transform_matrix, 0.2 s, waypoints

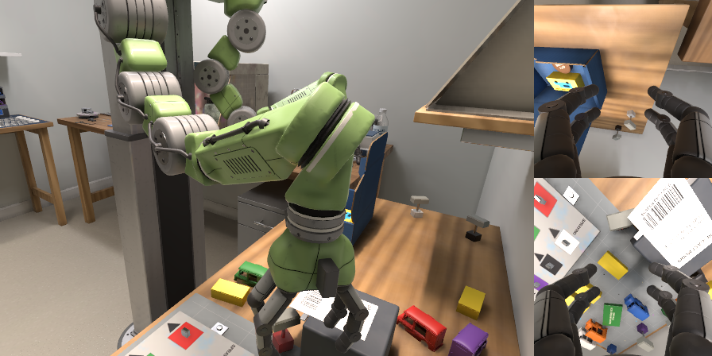R 572 -361 886, -1 1 -100, 71 70 0, 70, tips 19 -43 147, 18 43 147, -18 43 147, -18 -43 147. L 404 311 908, 37 -13 -92, 3 99 -13, 66, tips 18 41 147, 18 -41 147, -18 -41 147, -18 41 147. Base. Camera 682 -640 1199, -49 80 -34, 85 53 3
right matrix: -0.705 0.709 -0.008 0.572 0.709 0.705 0.008 -0.361 0.011 0.000 -1.000 0.886; gripper: 0.070; thumb: 0.019 -0.043 0.147; index: 0.018 0.043 0.147; middle: -0.018 0.043 0.147; ring: -0.018 -0.043 0.147
left matrix: -0.927 0.031 0.374 0.404 -0.020 0.991 -0.131 0.311 -0.375 -0.129 -0.918 0.908; gripper: 0.066; thumb: 0.018 0.041 0.147; index: 0.018 -0.041 0.147; middle: -0.018 -0.041 0.147; ring: -0.018 0.041 0.147
base: 0.000 0.000 0.000

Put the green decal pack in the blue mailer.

right matrix: -0.647 0.762 -0.004 0.601 0.762 0.647 0.001 -0.406 0.003 -0.002 -1.000 0.885; index: 0.018 0.044 0.147; middle: -0.018 0.044 0.147
left matrix: -0.927 0.031 0.374 0.404 -0.020 0.991 -0.131 0.312 -0.374 -0.129 -0.918 0.908; index: 0.018 -0.042 0.146
